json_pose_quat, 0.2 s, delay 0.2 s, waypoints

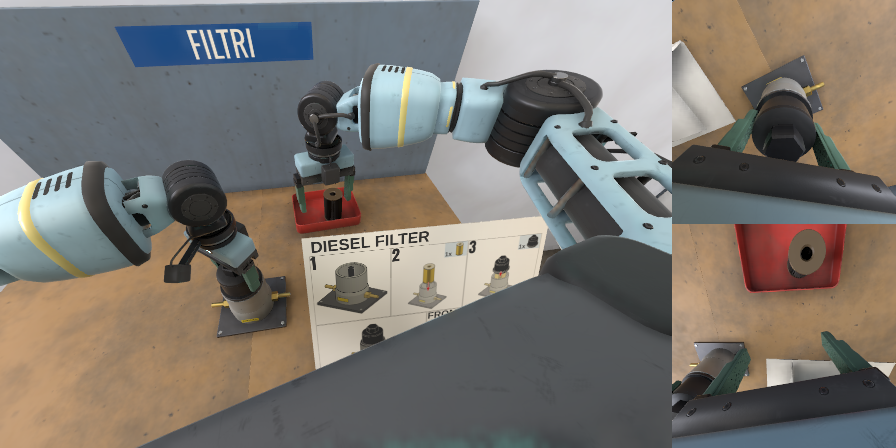R 531 -162 180, 0 1 -100, 2 -100 -1, 100. L 432 59 134, -1 1 -100, 77 64 0, 72. Base. Head -21 47. Camera 121 -29 557, 64 -25 -73, -36 -93 0
{"right": {"position": [0.531, -0.162, 0.180], "rotation": [0.003, -1.000, -0.008, 0.001], "gripper": 0.100}, "left": {"position": [0.432, 0.059, 0.134], "rotation": [0.004, -0.425, -0.905, -0.001], "gripper": 0.072}, "base": [0.000, 0.000, 0.000], "head": [-0.370, 0.815]}

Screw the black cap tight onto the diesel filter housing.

{"right": {"position": [0.532, -0.163, 0.180]}, "left": {"position": [0.433, 0.058, 0.135], "rotation": [0.004, -0.189, -0.982, -0.004], "gripper": 0.083}, "head": [-0.365, 0.814]}
